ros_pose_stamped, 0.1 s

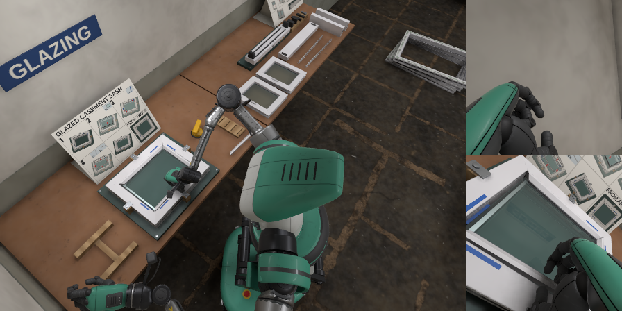R 471 -179 58, -6 2 -100, 85 -53 -6, 11, tips 17 29 106, 18 64 108, 6 44 69, -10 41 60, -22 40 54. L 603 292 393, 89 -24 -40, -46 -51 -73, 11, tips 17 -29 106, 18 -65 107, 6 -44 74, -10 -40 66, -21 -39 60. Base. Camera 227 404 1263, 0 -55 -84, -100 -8 5
right_pose: {position: {x: 0.4707, y: -0.1789, z: 0.0584}, orientation: {x: -0.873, y: -0.486, z: 0.021, w: 0.024}}
right_gripper: {position: 0.0106}
right_thumb: {thumb_x: 0.0173, thumb_y: 0.0286, thumb_z: 0.1062}
right_index: {index_x: 0.0182, index_y: 0.0644, index_z: 0.1077}
right_middle: {middle_x: 0.0063, middle_y: 0.0439, middle_z: 0.0685}
right_ring: {ring_x: -0.0097, ring_y: 0.0413, ring_z: 0.0595}
right_little: {little_x: -0.0219, little_y: 0.0402, little_z: 0.0537}
left_pose: {position: {x: 0.6029, y: 0.2919, z: 0.3926}, orientation: {x: -0.694, y: 0.465, z: -0.521, w: 0.177}}
left_gripper: {position: 0.0107}
left_thumb: {thumb_x: 0.0174, thumb_y: -0.0286, thumb_z: 0.1065}
left_index: {index_x: 0.0175, index_y: -0.0650, index_z: 0.1073}
left_middle: {middle_x: 0.0064, middle_y: -0.0436, middle_z: 0.0737}
left_ring: {ring_x: -0.0099, ring_y: -0.0399, ring_z: 0.0660}
left_little: {little_x: -0.0210, little_y: -0.0389, little_z: 0.0597}
base: {forward: 0.0000, left: 0.0000, turn_left: 0.000}

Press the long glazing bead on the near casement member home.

right_pose: {position: {x: 0.4676, y: -0.1793, z: 0.0600}, orientation: {x: -0.873, y: -0.486, z: 0.027, w: 0.039}}
right_gripper: {position: 0.0111}
right_thumb: {thumb_x: 0.0173, thumb_y: 0.0284, thumb_z: 0.1062}
right_index: {index_x: 0.0171, index_y: 0.0653, index_z: 0.1077}
right_middle: {middle_x: 0.0063, middle_y: 0.0439, middle_z: 0.0735}
right_ring: {ring_x: -0.0097, ring_y: 0.0406, ring_z: 0.0651}
right_little: {little_x: -0.0209, little_y: 0.0394, little_z: 0.0585}
left_pose: {position: {x: 0.6030, y: 0.2919, z: 0.3926}, orientation: {x: -0.694, y: 0.465, z: -0.521, w: 0.177}}
left_thumb: {thumb_x: 0.0178, thumb_y: -0.0281, thumb_z: 0.1068}
left_index: {index_x: 0.0181, index_y: -0.0652, index_z: 0.1073}
left_middle: {middle_x: 0.0064, middle_y: -0.0437, middle_z: 0.0739}
left_little: {little_x: -0.0216, little_y: -0.0387, little_z: 0.0597}
